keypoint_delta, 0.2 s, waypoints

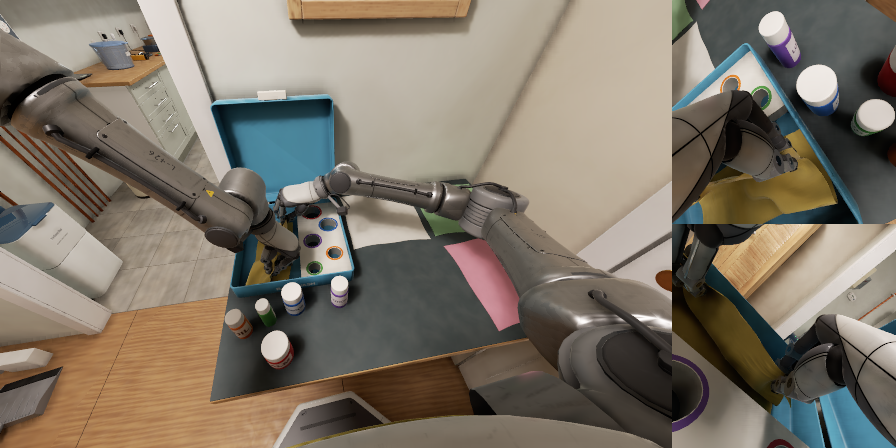R -156 485 490, -45 89 11, -88 -41 -24, 0, tips 17 44 135, 26 55 136, 7 54 137, -11 51 131. L -158 488 310, -41 91 -7, -90 -42 -15, 0, tips 17 -42 135, 22 -54 135, 7 -51 136, -11 -52 132. Base. Head -12 46. Camera 543, 0 72 69, 100 0 0

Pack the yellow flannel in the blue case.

R503500500498500501498500501t502524490i496488494m499491495r500501501 L503501500t503475490i499514494m499506496r500500500 B500500500
